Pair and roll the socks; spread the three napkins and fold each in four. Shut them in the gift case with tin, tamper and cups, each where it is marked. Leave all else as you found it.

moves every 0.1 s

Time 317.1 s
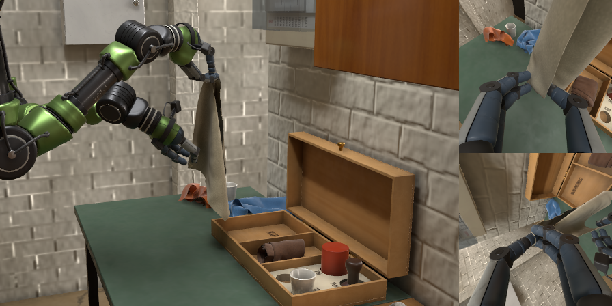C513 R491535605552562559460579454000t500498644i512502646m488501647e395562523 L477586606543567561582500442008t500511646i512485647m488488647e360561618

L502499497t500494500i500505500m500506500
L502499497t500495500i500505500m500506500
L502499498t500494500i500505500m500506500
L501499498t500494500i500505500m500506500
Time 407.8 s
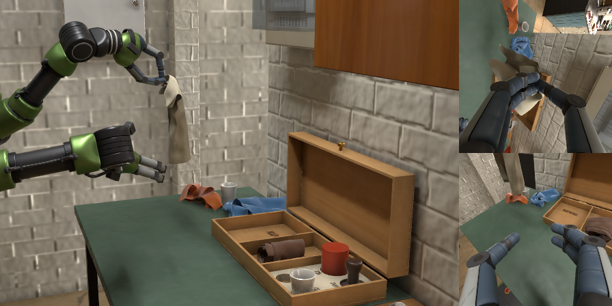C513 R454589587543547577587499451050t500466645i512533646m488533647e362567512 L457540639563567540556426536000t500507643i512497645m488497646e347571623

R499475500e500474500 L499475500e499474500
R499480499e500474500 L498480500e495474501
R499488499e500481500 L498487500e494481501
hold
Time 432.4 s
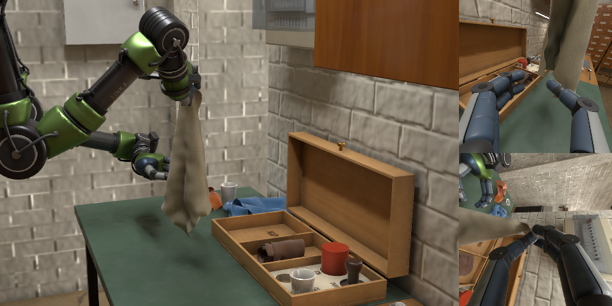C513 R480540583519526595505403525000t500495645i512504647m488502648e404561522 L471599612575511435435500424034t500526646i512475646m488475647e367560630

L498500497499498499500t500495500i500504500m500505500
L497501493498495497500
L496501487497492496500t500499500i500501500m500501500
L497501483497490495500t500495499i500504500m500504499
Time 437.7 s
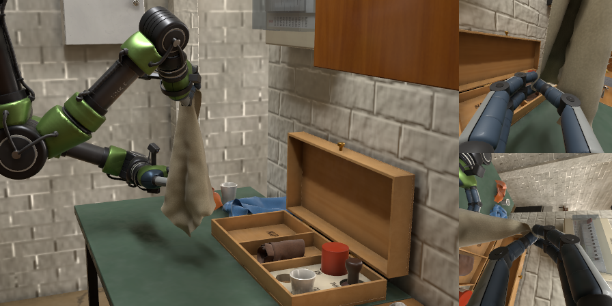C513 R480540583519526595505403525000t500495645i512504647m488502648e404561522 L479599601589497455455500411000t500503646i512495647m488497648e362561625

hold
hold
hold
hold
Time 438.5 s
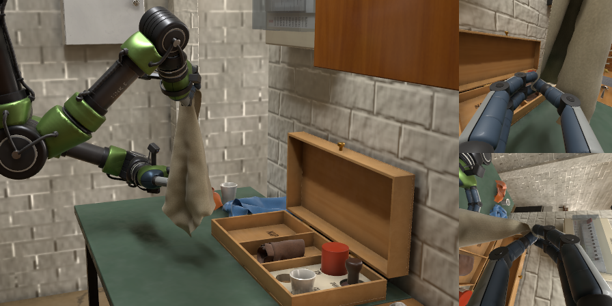C513 R480540583519526595505403525000t500495645i512504647m488502648e404561522 L479599601589497455455500411000t500503646i512495647m488497648e362561625

hold
hold
hold
hold
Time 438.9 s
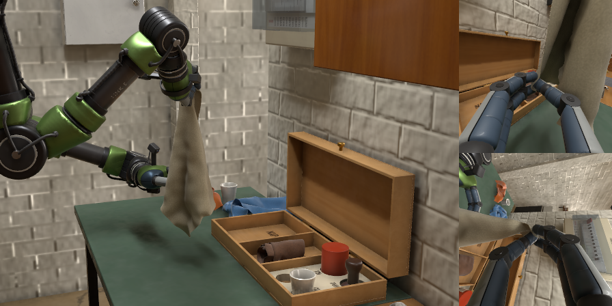C513 R480540583519526595505403525000t500495645i512504647m488502648e404561522 L479599601589497455455500411000t500503646i512495647m488497648e362561625

hold
hold
hold
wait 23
R498501501499500497500 L496498504503499500500
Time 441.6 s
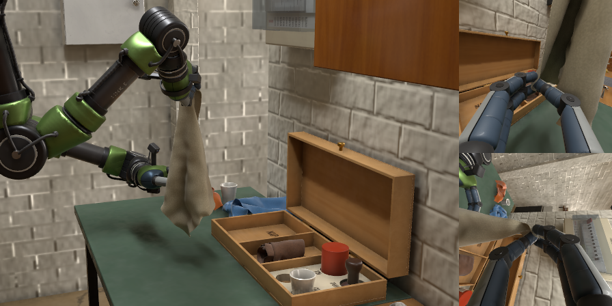C513 R480540583519526595505403525000t500495645i512504647m488502648e404561522 L479599601589497455455500411000t500503646i512495647m488497648e362561625

R498504503498501494500 L493497508508499500500
R498507506497502490500 L489495515514498500500
R498509509497502486500 L487492520518497500500
R498511510496502484500 L485491523521496499500
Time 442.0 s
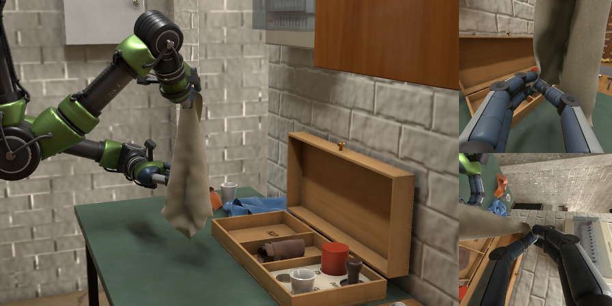C513 R481542585523527594496404528000t500495645i512504647m488502648e399562522 L476598605590503456456512411000t500503646i512495647m488497648e356562624

R499512510496502483500 L485489525522495499500
R499513509495502483500 L487488525522495500500
R500514509495502483500 L488487526522496500500
R500514508494502483500 L489485526522496501500
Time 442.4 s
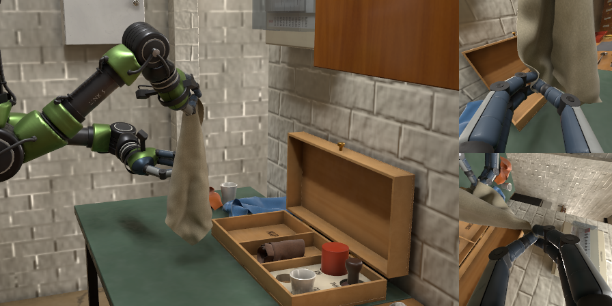C513 R481547588530526592478408533000t500495645i512504647m488502648e391562520 L472595614592512463461535415000t500503645i512495646m488497648e348562622

R500515508493501483500 L489484527523496501500
R499515508492501483500 L490481527523496501500
R500515508492500483500 L491480527522496502500t500476485
R500515508492500484500 L492478527522496502500
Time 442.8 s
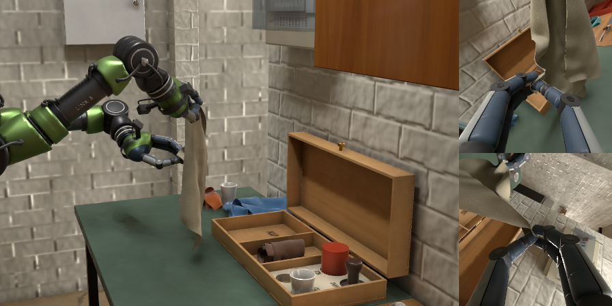C513 R481552591536528589461418541000t500495645i512504647m488502648e385562517 L469589623593523471464556425000t500503645i512496646m488497648e343562620

R500516507492500484500 L493477527522496502500
R501516507492500483500 L493478527523496502500
R501516507492500483500 L493478526523497502500
R501514507491499483500 L493479526523497503500
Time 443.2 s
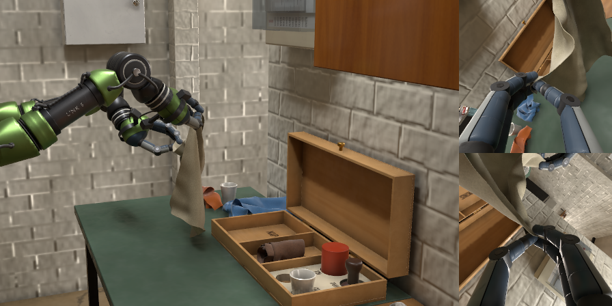C513 R482558593541529587447431548000t500495645i512504647m488502648e380562514 L467582633593531482465573441000t500503645i512496646m488497648e342562619

R501514507490499484500 L494480525522498503500
R501513506490499484500 L495481525522499504500
R501513506489498484500 L495483525522499505500
R501512506489498484500 L496483525522500505500
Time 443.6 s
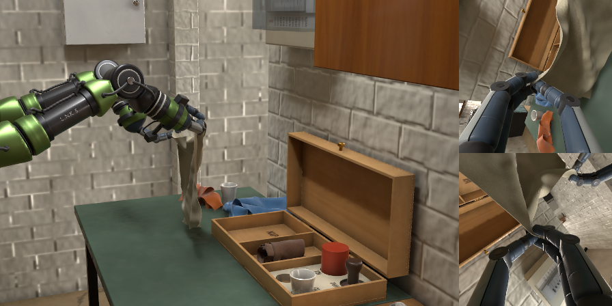C513 R483562596545531584434448555000t500496645i512504647m488502648e379561512 L465576642592538493462584461000t500503645i512496646m488497648e344562620

R502512506489498484500 L496484524522500505500
R502512506489498484500 L497484524522500506500
R502511505489498484500 L497485523522500506500
R502509504490498487500 L498487520519500505500
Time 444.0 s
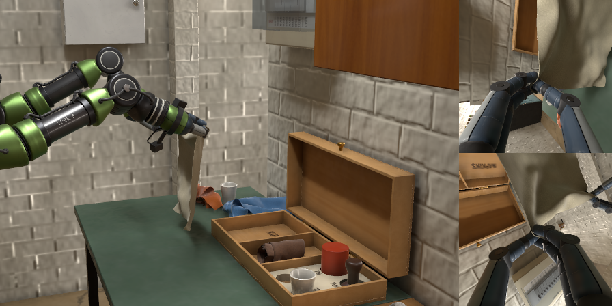C513 R484567598549533581425469558000t500496645i512504647m488502648e378561510 L464571650589545503456588483000t500503645i512496646m488497648e347562621

R501507503493499490500 L499490515515500503500
R500504502496499493500t500523486 L499494508509500502500
R499502501498500496500
hold
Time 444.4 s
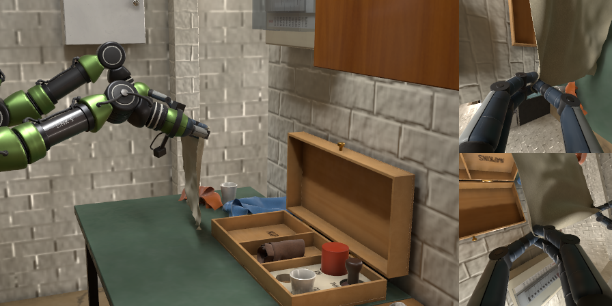C513 R485569599551534579422480559000t500496645i512504647m488502648e378561509 L464569654588547509453588495000t500502645i512496646m488497648e349562622

L499499500
hold
hold
hold
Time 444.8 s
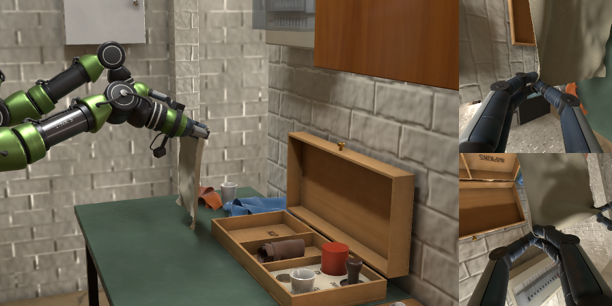C513 R485569599552534579422480560000t500496645i512504647m488502648e378561509 L464569654588547509453588495000t500502645i512496646m488497648e349562622

hold
hold
hold
hold
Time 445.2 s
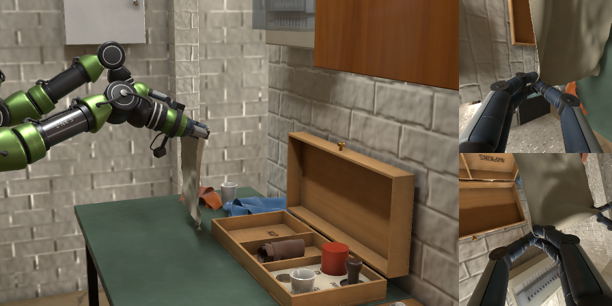C513 R485569599552534579422480560000t500496645i512504647m488502648e378561509 L464569654588547509453588495000t500502645i512496646m488497648e349562622

hold
hold
hold
hold
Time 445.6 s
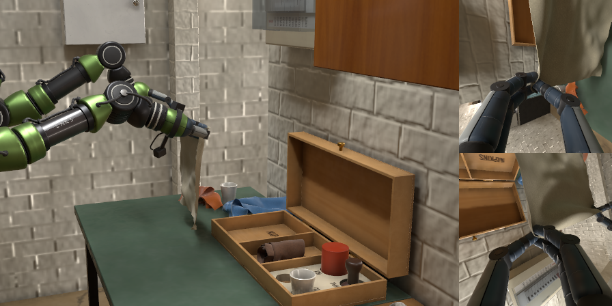C513 R485569599552534579422480560000t500496645i512504647m488502648e378561509 L464569654588547509453588495000t500502645i512496646m488497648e349562622

hold
hold
hold
hold
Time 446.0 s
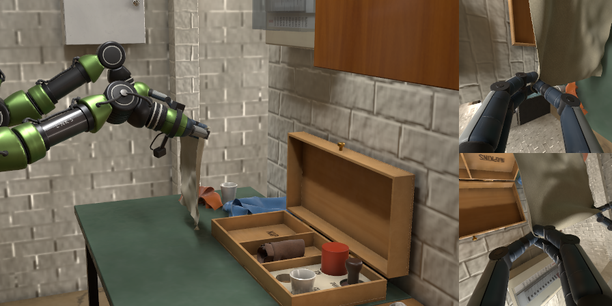C513 R485569599552534579422480560000t500496645i512504647m488502648e378561509 L464569654588547509453588495000t500502645i512496646m488497648e349562622

hold
hold
hold
hold
hold
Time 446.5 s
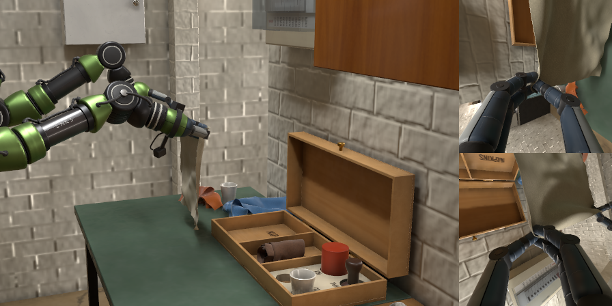C513 R485569599552534579422480560000t500496645i512504647m488502648e378561509 L464569654588547509453588495000t500502645i512496646m488497648e349562622

hold
hold
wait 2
R503502501499499499500 L503503501
R507506503498499498500 L507507503
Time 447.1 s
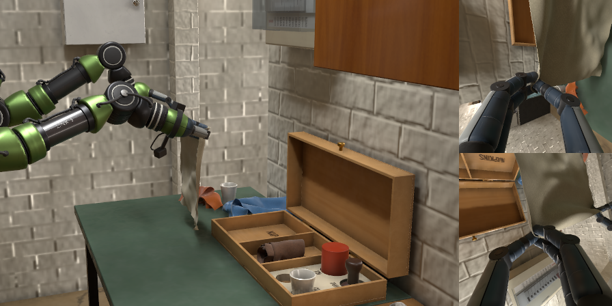C513 R485569599551534579422481559000t500496645i512504647m488502648e378561510 L464570655588547509453588495000t500502645i512496646m488497648e349562622

R513513505496499496500 L513513505
R516520506494499494500 L516519506500500501500
R513524505493499492500 L513524505500500502500
R505527502492499491500 L506527502500500503500
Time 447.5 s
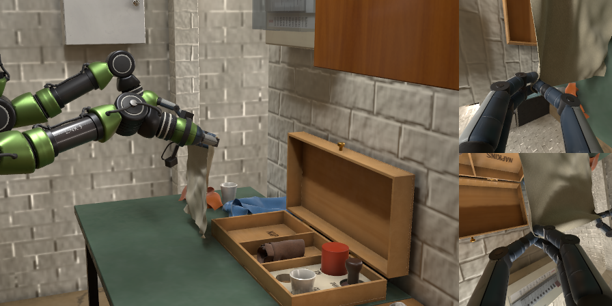C513 R491576601553536577420491559000t500496645i512504647m488502648e381562512 L470576657587548509452588495000t500502645i512496646m488497648e353562623

R493526498491498490500 L494526497500500503500
R483524494491497491500 L484524493500500503500
R477521491492497492500 L477521491
R475519490492498492500 L474519490500500503500
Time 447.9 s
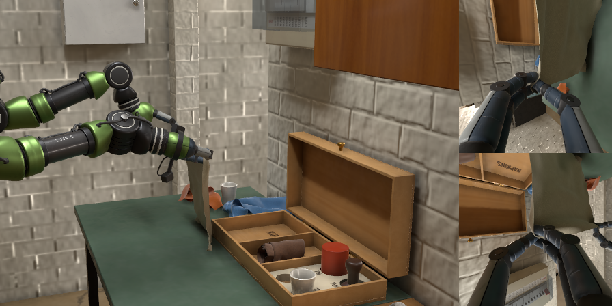C513 R486584599554538575418505557000t500496645i512504647m488502648e379561509 L465585655586551509449586495000t500502645i512496646m488497648e348562622

R475519490492498492500 L475519491500500503500
R475520491492497493500 L476520491500500503500
R476521491492496493500 L476521491500501503500
R476521491492496494500 L476521491500502504500
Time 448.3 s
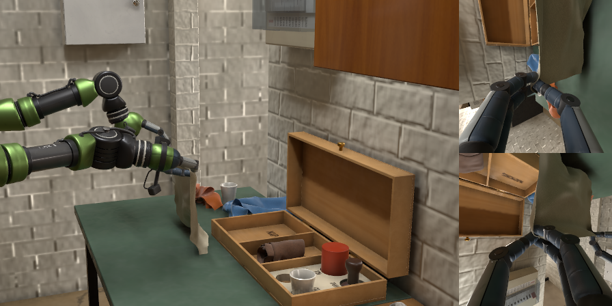C513 R478591596555540573417517553000t500496645i512504647m488502648e374560503 L457592652584554508446584495000t500502645i512496646m488497648e340562619

R476520491492496494500 L476520491500502504500
R475521490492496494500 L475520491500502504500
R476521490491496494500 L475521491500502504500
R476521491491496493500 L476521491500502504500
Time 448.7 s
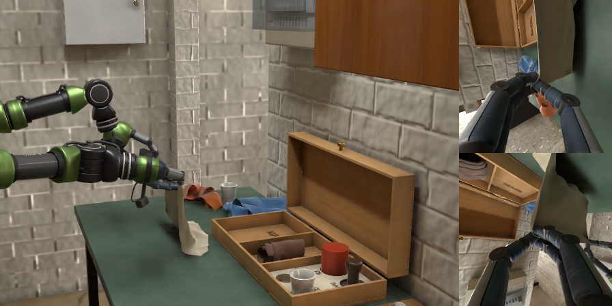C513 R470599593555544571416528547000t500496645i512504647m488502648e371558498 L449599649581558506442582496000t500502645i512496646m488497648e334561616

R477521491491497493500 L477521491499502504500
R476523491491496494500 L477522491499502504500
R478522492492496494500 L478522491500502504500
R478523492492496495500 L478523492500502504500
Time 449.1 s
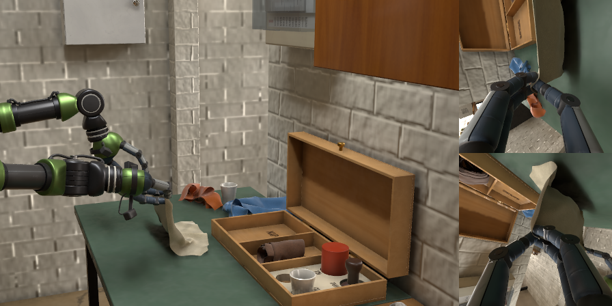C513 R462606590555547569417538541000t500496645i512504647m488503648e371556493 L441607646579562504438579497000t500502645i512496646m488497648e328559614

R478523492492495495500 L478523492500502503500
R479524492492495496500 L479524492500502503500
R479525492492495496500 L479525492500502504500
R480525492492495496500 L480525492500503504500
